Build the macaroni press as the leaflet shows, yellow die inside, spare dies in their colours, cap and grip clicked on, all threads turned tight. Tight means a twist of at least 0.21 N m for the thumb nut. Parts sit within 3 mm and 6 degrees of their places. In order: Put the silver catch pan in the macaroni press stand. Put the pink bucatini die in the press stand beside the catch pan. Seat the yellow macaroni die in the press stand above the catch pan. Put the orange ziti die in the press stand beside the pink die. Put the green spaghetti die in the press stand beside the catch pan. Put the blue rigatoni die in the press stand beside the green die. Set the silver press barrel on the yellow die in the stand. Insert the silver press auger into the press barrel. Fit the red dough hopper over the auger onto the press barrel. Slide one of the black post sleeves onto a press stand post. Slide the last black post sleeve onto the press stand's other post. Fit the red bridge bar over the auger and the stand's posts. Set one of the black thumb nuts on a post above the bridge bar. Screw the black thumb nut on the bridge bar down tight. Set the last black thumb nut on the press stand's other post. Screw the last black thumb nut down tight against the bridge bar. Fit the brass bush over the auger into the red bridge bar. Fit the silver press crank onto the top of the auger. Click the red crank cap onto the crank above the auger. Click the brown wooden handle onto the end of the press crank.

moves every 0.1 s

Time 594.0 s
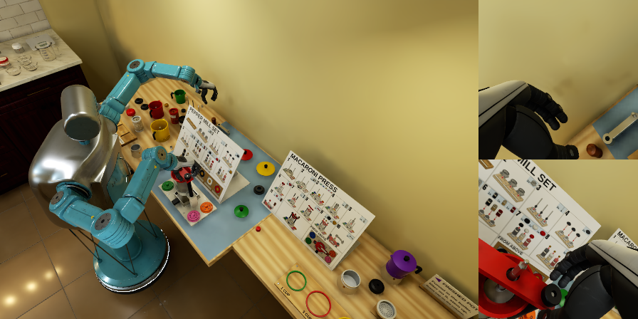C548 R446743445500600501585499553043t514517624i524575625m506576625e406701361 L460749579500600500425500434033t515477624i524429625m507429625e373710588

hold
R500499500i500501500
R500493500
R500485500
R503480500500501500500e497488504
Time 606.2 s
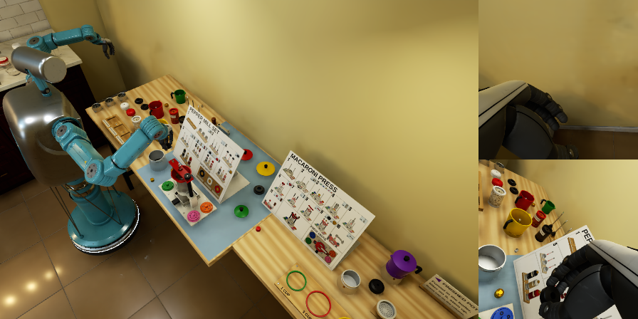C548 R423732477500600501515499599020t515526624i524561625m506562625e368724433 L292749700500600500483500401033t515477624i524429625m506429625e219710652

R516503462499494500500
R512503474499496500500
R507501487
R502500496499499500500
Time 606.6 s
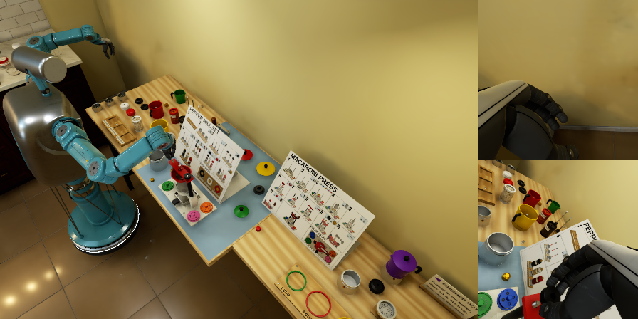C548 R427733467500600501510499600020t515526625i524561625m506562625e370722434 L292749700500600500483500401033t515477624i524429625m506429625e219710652

hold
R500500500
hold
R501504501499500500500
R502511502499500499500
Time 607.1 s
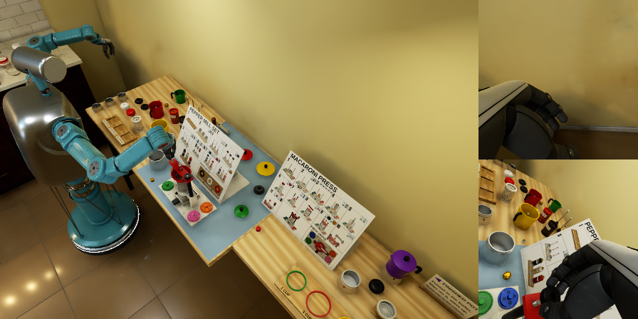C548 R427734467500600499509501600020t515526625i524561625m506562625e370722435 L292749700500600500483500401033t515477624i524429625m506429625e219710652

R502514502
R500513501
R500509501
R500507500
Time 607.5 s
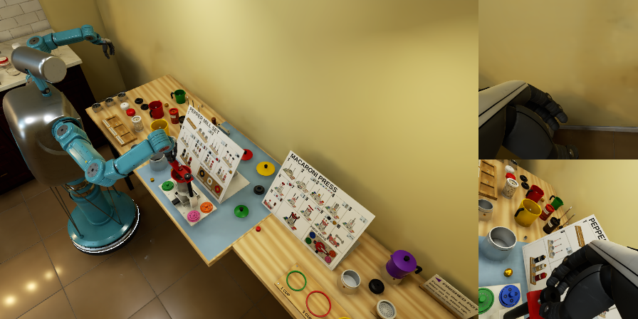C548 R428739468501600499509501600020t515526625i524561625m506562625e368724433 L292749700500600500483500401033t515477624i524429625m506429625e219710652

R500507500
R500507500
R500506500500511500500
R500503500500532500500
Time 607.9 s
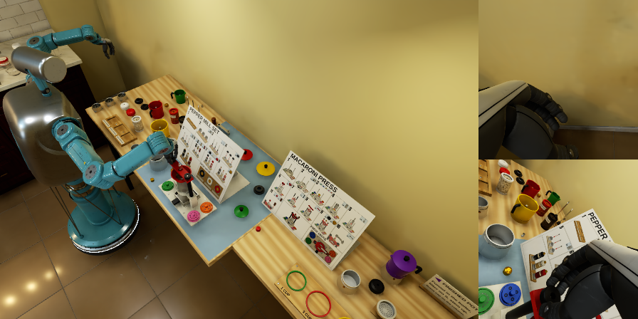C548 R428742468501600499520501598020t514526625i524561625m506561625e366725431 L292749700500600500483500401033t515477624i524429625m506429625e219710652

R501501499500549500500
R501501499500555500500
R500501500501543500500e482508487
R500501500501522500500
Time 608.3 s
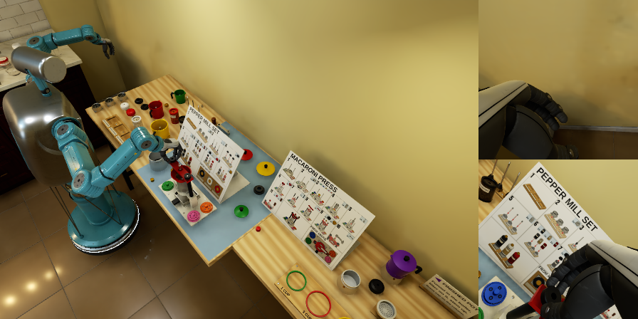C548 R428742468500600499575501566020t513526625i524560625m506562625e357729424 L292749700500600500483500401033t515477624i524429625m506429625e219710652

hold
R500501500500501500500
hold
Rt502508498i500498499m500494497
Rt501503500i500499500m500498500
Rt500499500i500501500m500501500
Rt500499500i500502500m500501500
Rt500498500i500502500m500502500
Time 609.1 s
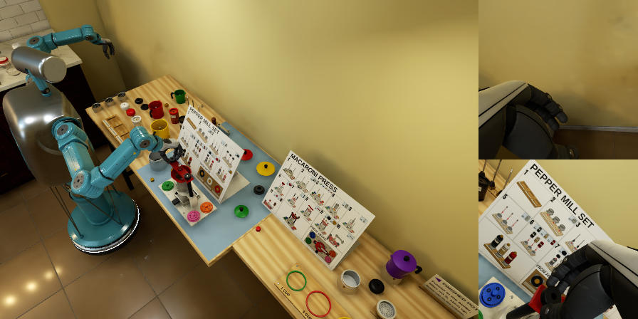C548 R428742468500600499577501564023t513525625i524561625m506563625e356729424 L292749700500600500483500401033t515477624i524429625m506429625e219710652

Rt500498500i500503500m500502500
Rt501495500i500507500m500507500
Rt501492500i500512500m500511500
Rt502495500
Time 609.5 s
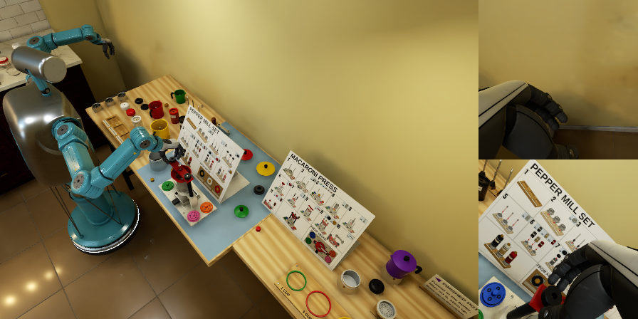C548 R428742468500600499577501564034t513520625i524569625m506570625e356729423 L292749700500600500483500401033t515477624i524429625m506429625e219710652

hold
hold
hold
R499500499t500502500m500499500
R495501494i500499500
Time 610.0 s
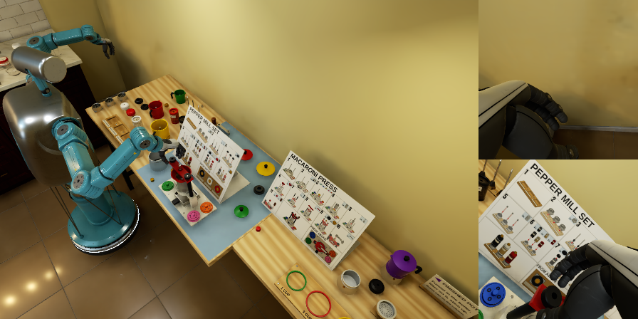C548 R428742468500600499577501564042t515518625i524575625m506575626e356729423 L292749700500600500483500401033t515477624i524429625m506429625e219710652

R491502489500500499500
R497502483
R504500481
R504501481
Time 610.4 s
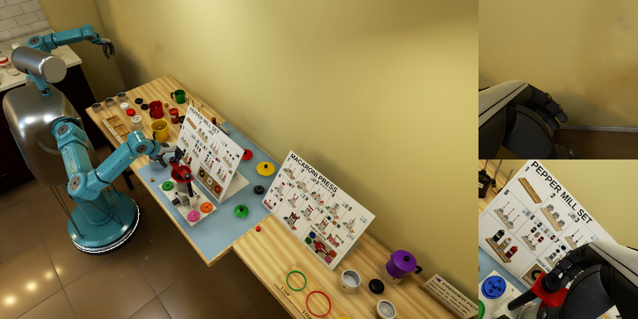C548 R427742462501600500577500564043t515520625i525580626m506575626e353731422 L292749700500600500483500401033t515477624i524429625m506429625e218710652

R497501483i498493500
R491500488i498492500
R486500494i499490499e493507496
R482500503i500489499
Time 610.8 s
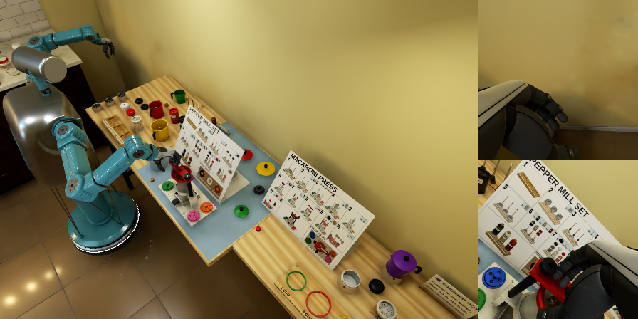C548 R425742457501600499577500563041t515520625i522577626m506574626e350732420 L292749699500600500483500401033t515477624i524429625m506429625e219710652

R480500512i501492499
R482499520
R487500523i502502500
R494503523i501504500
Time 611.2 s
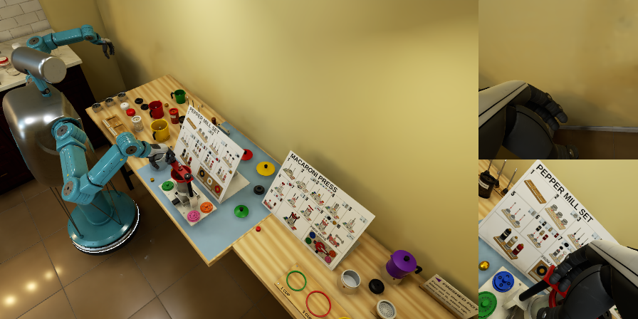C548 R418741462502600500578499563033t515520625i523569625m504566623e347733419 L292749699500600501483501401033t515477624i524429625m506429625e219710652

R502504520i501505501m502510503
R510504513m502513503
R515504506m502515504
R520504496i500501500m501516504
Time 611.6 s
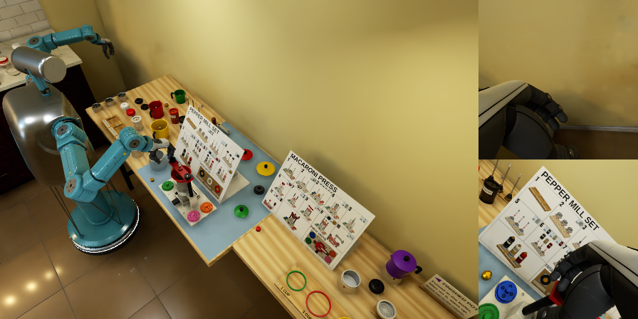C548 R419742468501600500576500564036t515520625i524573626m508569624e350732421 L292749700500600500483500401033t515477624i524429625m506429625e218710652

R523503487m500514503
R520502481
R512500480m499499500
R504500481m499494499
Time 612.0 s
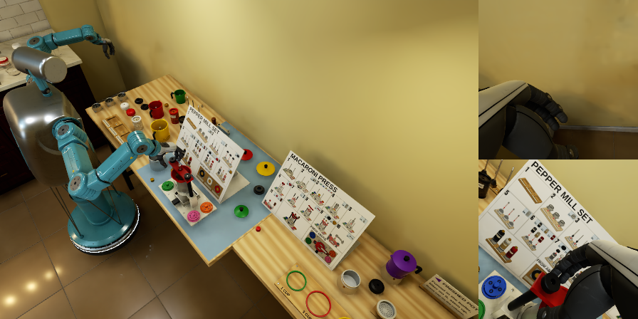C548 R427742462501600500577500564046t515520625i525580626m508582627e353731422 L292749700500600500483500401033t515477624i524429625m506429625e219710652

R497501484i498494499m499493499
R491501488i498491499m499494499
R486500494i499490499e493506496
R482500504i500491499e492507496
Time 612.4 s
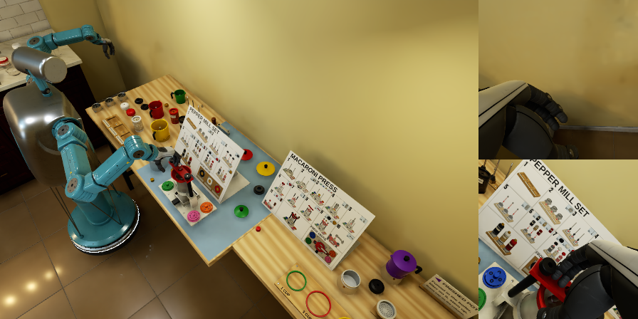C548 R424742457501600499577500564041t515520625i522576625m506575626e350732420 L292749699500600500483500401033t515477624i524429625m506429625e219710652

R480500513i501493499e492505496
R482500520i502499500e495503497
R487501522i502503501
R494502523i501505501
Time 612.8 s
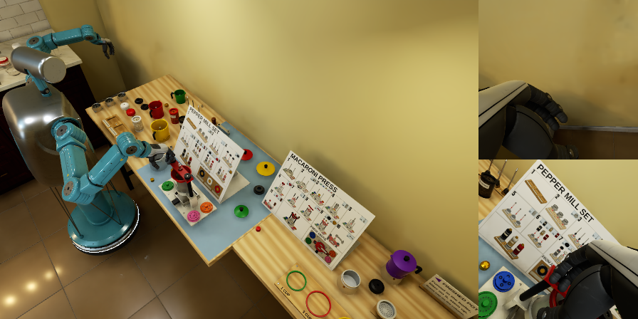C548 R418742462502600500578499563033t515520625i523569625m505566623e347734419 L292749699500600501483501401033t515477624i524429625m506429625e219710652

R502503520m502510503
R510504513i500504500m502512503
R515504506m501514504
R520503496m501516504
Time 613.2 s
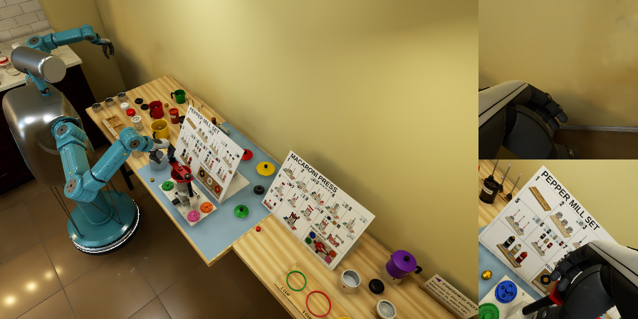C548 R419742468501600500576500565037t515520625i524574625m508569624e351732421 L292749700500600500483500401033t515477624i524429625m506429625e218710652

R522502487m500514503
R519502480
R512501480m498498499
R504500482i499496500m499494499
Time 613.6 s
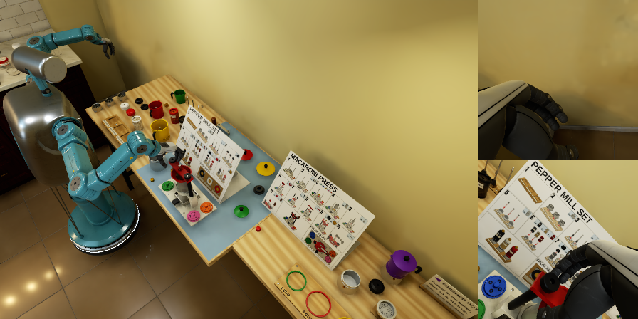C548 R427742462501600500577500564046t515520625i525580626m507582627e353731422 L292749700500600500483500401033t515477624i524429625m506429625e219710652

R497500485i499493500m499493499
R491500489i499491500
R486500494i499490499
R482500503i500490499
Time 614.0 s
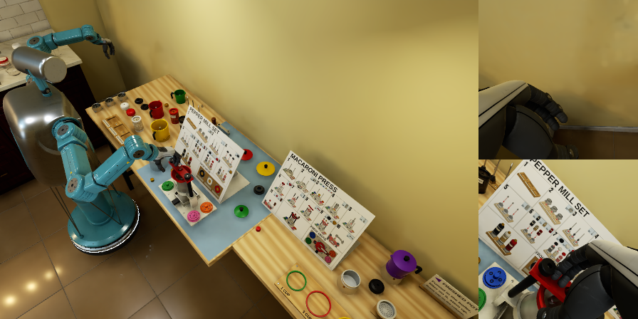C548 R425743457501600499577500563041t515520625i522577626m507575626e350732420 L292749699500600500483500401033t515477624i524429625m506429625e219710652

R480500513m500499500e493506496
R481499520e496506498
R487500522i502503501
R495502522i501504501
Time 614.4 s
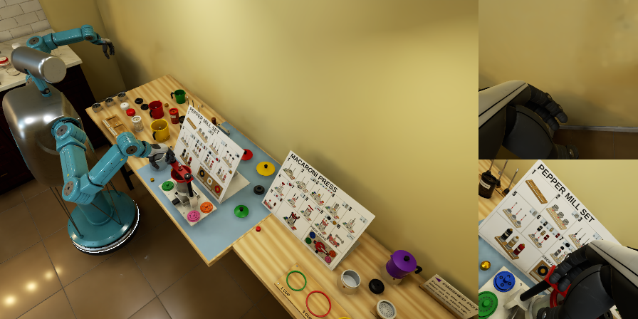C548 R418742462502600499578499563034t515520625i523570625m505567623e347734419 L292749699500600500483500401033t515477624i524429625m506429625e219710652

R502503519i500504500m502509502
R509503513i500503500m501512503
R514503507i500502500m501514504
R519503498m501516504
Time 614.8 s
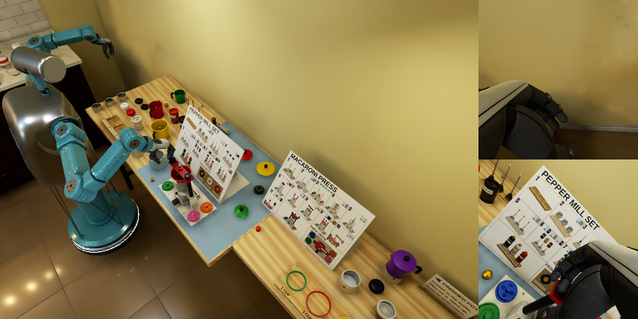C548 R419742468501600499577500564034t515520625i524573625m507564622e350732421 L291749700500600500483500401033t515477624i524429625m506429625e218710652

R523503490m500519505
R520505487m500521505
R518506487m498523505
Rm497507501
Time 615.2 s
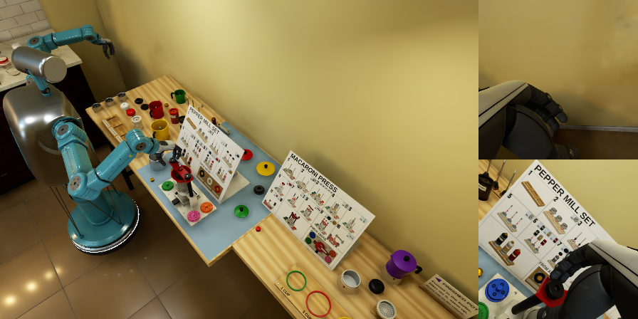C548 R425743465500600500576500565045t515520625i524576626m508585627e353731422 L293749699500600500483500401033t515477624i524429625m506429625e219710652

Rm498494499
Rm499489498
R503500495i499496499m500489498
R507500486
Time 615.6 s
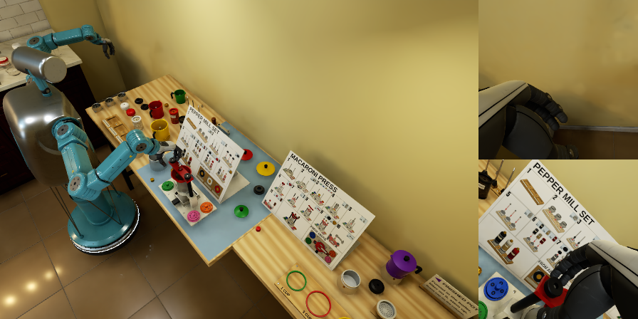C548 R425742464501600499577500564042t515520625i524577626m506577626e353731422 L292749700500600500483500401033t515477624i524429625m506429625e219710652

R506500482i499495499
R500500482
R493500486i499491499
R488500491i499490499
